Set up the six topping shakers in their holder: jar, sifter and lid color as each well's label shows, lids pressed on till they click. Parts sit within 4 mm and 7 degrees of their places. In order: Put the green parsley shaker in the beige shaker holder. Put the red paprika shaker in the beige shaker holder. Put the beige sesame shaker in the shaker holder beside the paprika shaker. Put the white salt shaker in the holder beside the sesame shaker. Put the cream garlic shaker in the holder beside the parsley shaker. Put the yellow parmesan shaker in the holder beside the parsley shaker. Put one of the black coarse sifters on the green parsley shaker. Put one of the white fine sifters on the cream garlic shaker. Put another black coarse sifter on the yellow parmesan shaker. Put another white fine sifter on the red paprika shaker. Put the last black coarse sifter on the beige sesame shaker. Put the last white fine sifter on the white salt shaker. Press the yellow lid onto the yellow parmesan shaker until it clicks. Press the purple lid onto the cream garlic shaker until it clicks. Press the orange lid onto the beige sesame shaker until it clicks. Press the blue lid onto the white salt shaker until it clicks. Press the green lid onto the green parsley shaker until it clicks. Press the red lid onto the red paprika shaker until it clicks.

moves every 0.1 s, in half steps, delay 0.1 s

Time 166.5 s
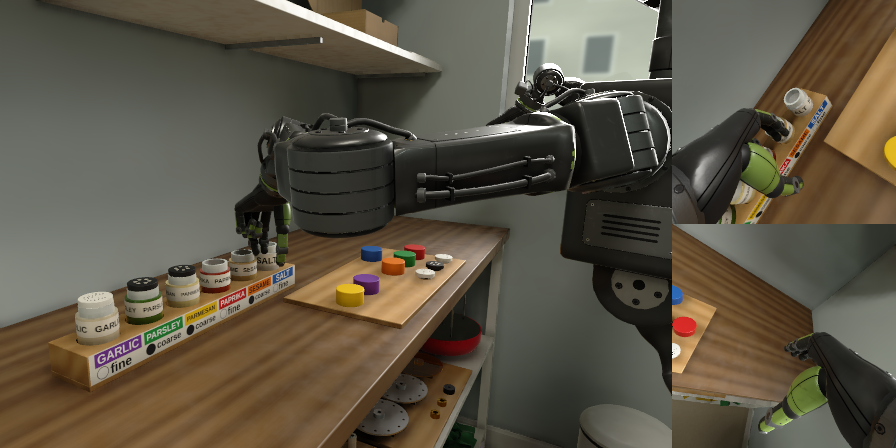C512 R606521564500600500430500571096t515488623i521606624m504606625r487607622l472604602e691504534 L477559456499600500556500417062t515492625i524415625m507415625r490460566l478461560e501515360

L590514551500506500500
L590514551500506500500
L587512550502506499500e489516555
L587514550502508499500e492514567
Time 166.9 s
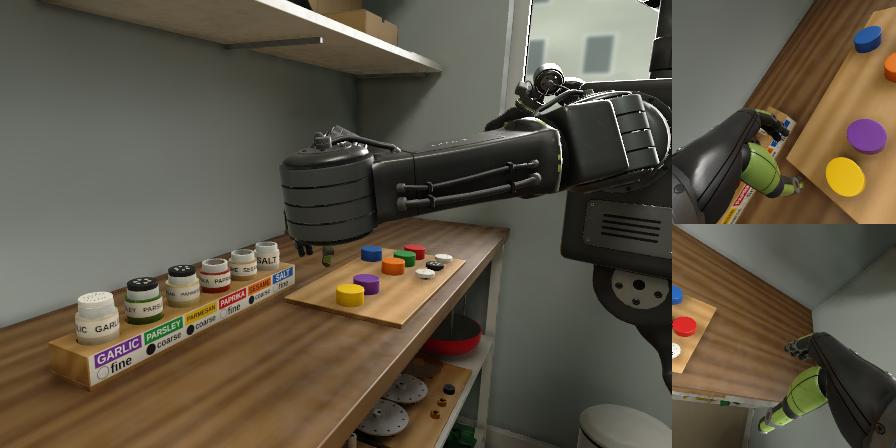C512 R606521565500600500430500571096t515488623i521606624m504606625r487607622l472604602e691504534 L496562467500600500552500415062t515492625i524415625m507415625r490460566l478461560e498520371

L587512550500506500500
L589512549500506500500
L589514549500506500500
L587514548500506500500
